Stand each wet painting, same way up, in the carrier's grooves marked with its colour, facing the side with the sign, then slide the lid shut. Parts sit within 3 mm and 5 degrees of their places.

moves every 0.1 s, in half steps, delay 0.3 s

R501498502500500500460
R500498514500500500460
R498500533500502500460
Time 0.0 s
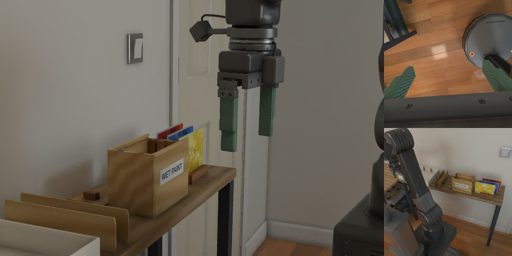C512 R520549456500600500552500586110e587451506

R497500563500506500500
R495498591500512500460
R494498611500518500460
R493500619500522500460
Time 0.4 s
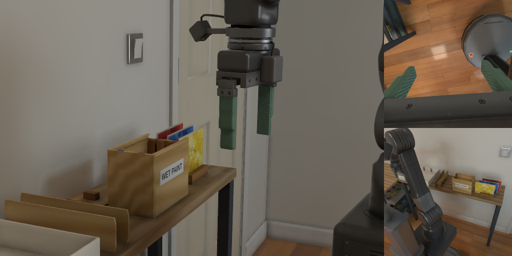C512 R520549462500600500553500585085e589450509

R492502622500524500470
R492502622501526502500
R492504622501528502500
R490508623502528499500
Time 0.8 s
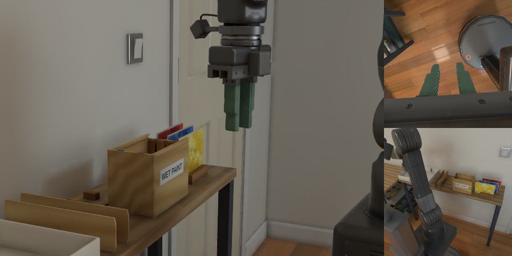C512 R518549486500600499565500576016e594448518

R488512623502530499500
R487514621501532502500
R487514621501534502500
R487518621503534501500
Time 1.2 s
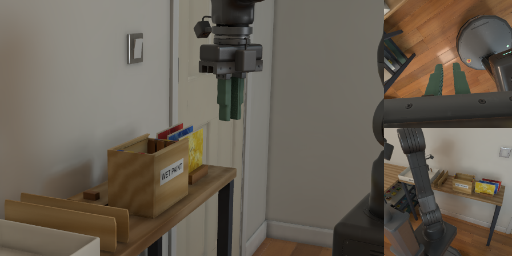C512 R516551512501600499580500561016e596448523

R484520621503536501500
R481522620502536499500
R483524619502536499500
R483526619503534501500
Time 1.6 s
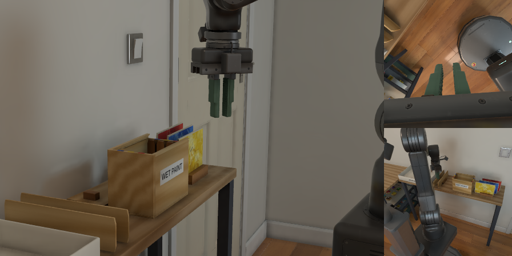C512 R513554537500600499592501539016e591448526

R483526619501534502500
R483526619501534502500
R483528619503534501500
R483526619502532499500
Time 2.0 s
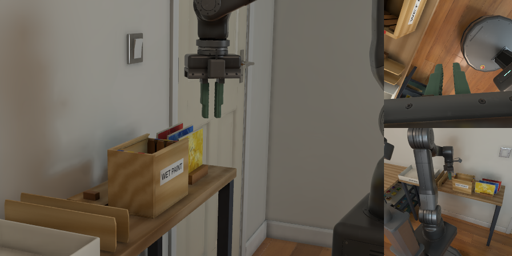C512 R510559559500600499598500517016e583450530

R483526619502532499500
R483526619503530501500
R484526618503528501500
R484526618501526502500
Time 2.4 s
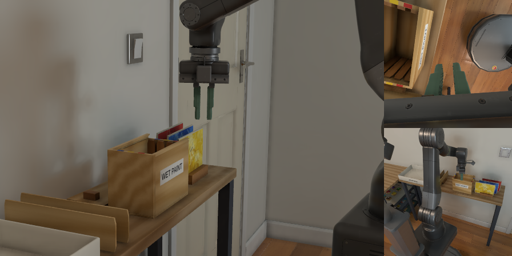C512 R506565587500600499599500490016e569455543

R486528617501524502500
R486528617500520500500
R487526608502516499500
R489526597503510501500
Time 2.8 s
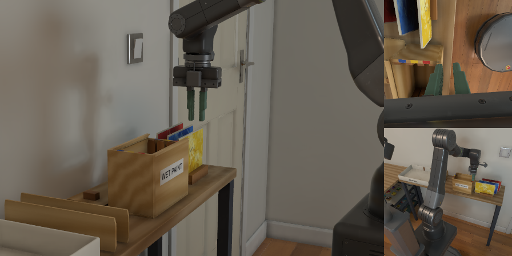C512 R502571612500600500596500471016e559463557

R493524571501506502500
R497524541
R499516516
R499506503
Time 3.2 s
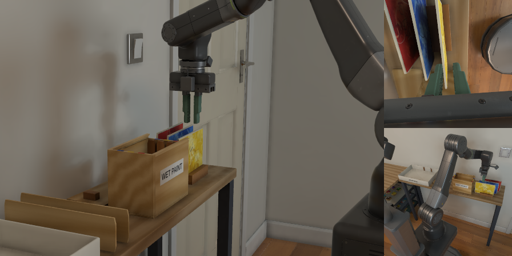C512 R500576631500600500593500463016e553471568

hold
hold
hold
hold
R501496497
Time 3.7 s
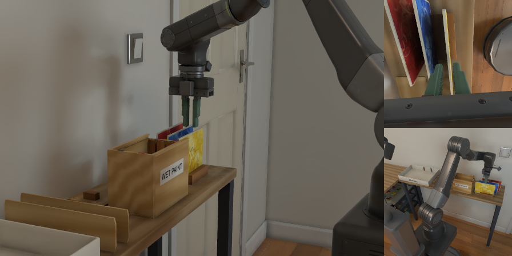C512 R499579635500600500593500463016e551475573

R502496496
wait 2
R502500499
R502514499
R502528499502498499500
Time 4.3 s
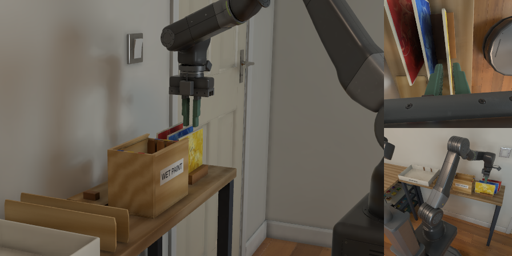C512 R499579635500600500593500463016e551475572

R502532499
R501528497
R501516497
hold
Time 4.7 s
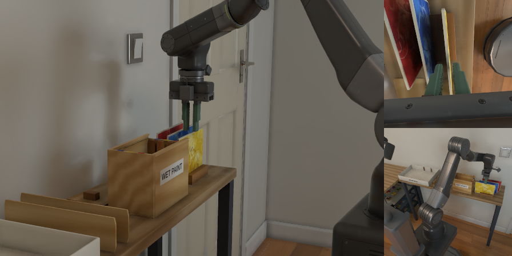C512 R500584635500600500593500463016e549476573

hold
R502498499500500500484
R502498499
hold
hold
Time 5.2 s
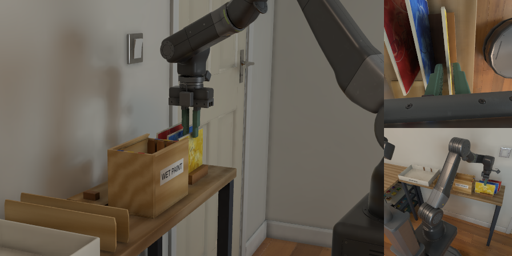C512 R499586635500600500593500463016e548477574

hold
hold
R502496499
R502482499
R502462499
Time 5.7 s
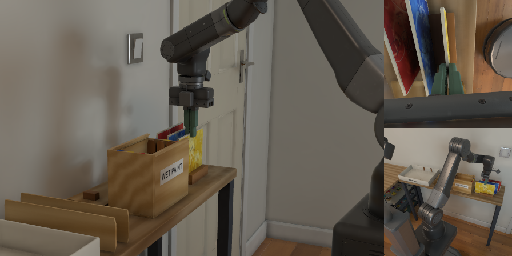C512 R499586635500600500593500463003e548477574

R501440497
R501420497
R497396495501502502500
R494380492
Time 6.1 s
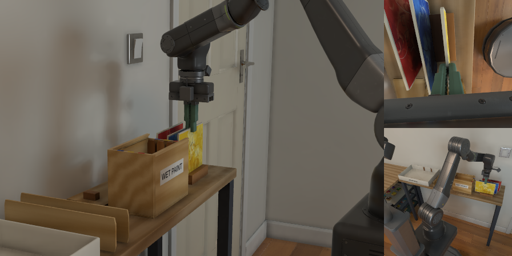C512 R500579635500600500593500463003e551475572

R489374484
R481380476
R471404464
R461432451500502500500
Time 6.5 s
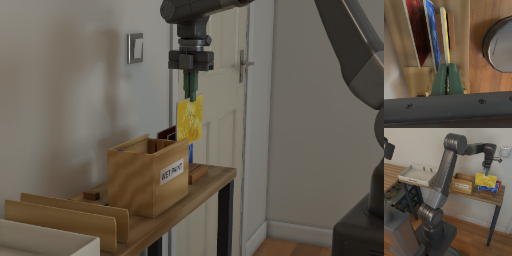C512 R498556633499600501593501463003e556468566

R455460424
R455478400
R458498386
R458514383
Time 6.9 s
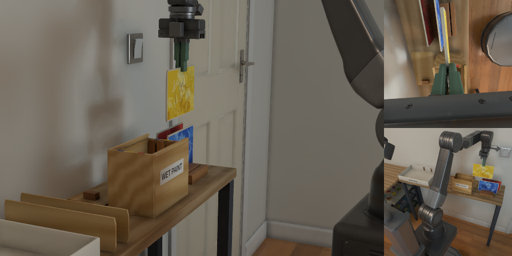C512 R491541625500600501592501462003e557466562

R460530389
R459536402
R469532427497502499500
R480524453
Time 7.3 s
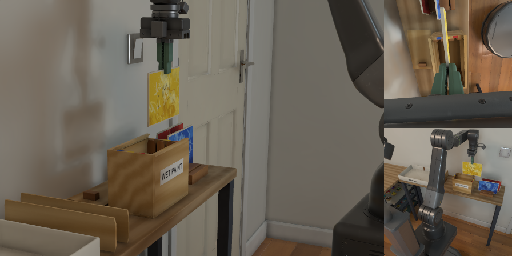C512 R481543599500600501592501462003e556462548

R492510478
hold
hold
R503498501
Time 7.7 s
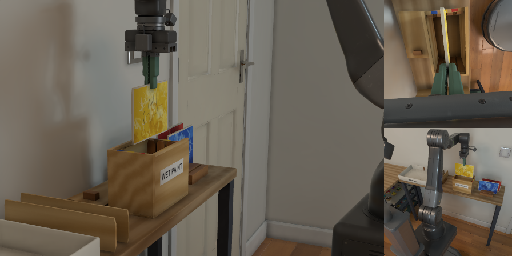C512 R476548588500600500592500461003e554463545

hold
hold
hold
R503498501
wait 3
R502510499503498501500
R502522499
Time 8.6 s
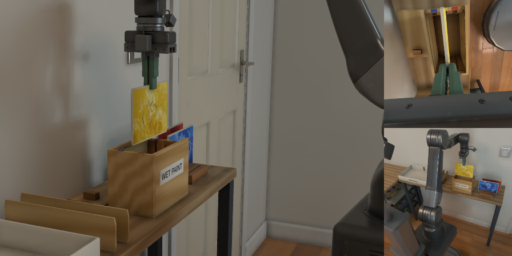C512 R476548588500600500592500461003e553463545

R502528499
R501530502
R503532501
R503534501
R502544499
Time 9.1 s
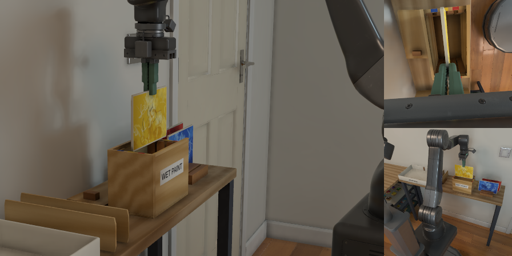C512 R476553588500600501592500462003e552464545

R502558499
R502568499
R503572501
R503572501
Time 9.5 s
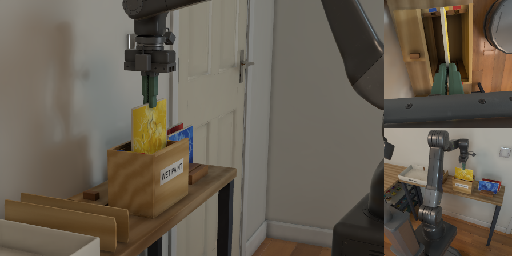C512 R476560588500600501592500462003e550465545

R503570501
R502556499
R503540498
R503526498
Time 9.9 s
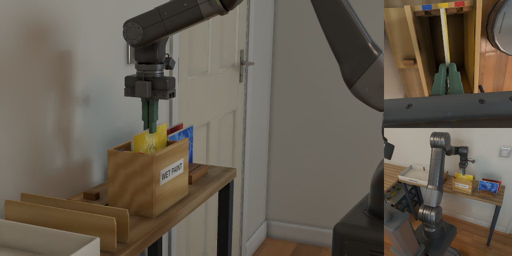C512 R476576588500600501592500462003e544469547

R503516501
hold
hold
hold
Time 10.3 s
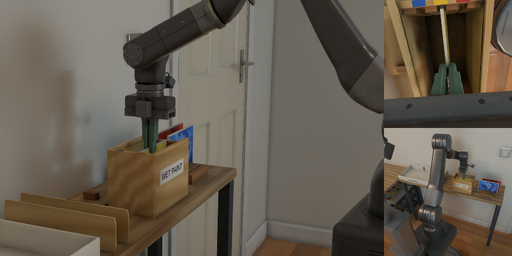C512 R476586588500600501592501462003e540473549

R502500499500500500513
hold
hold
hold
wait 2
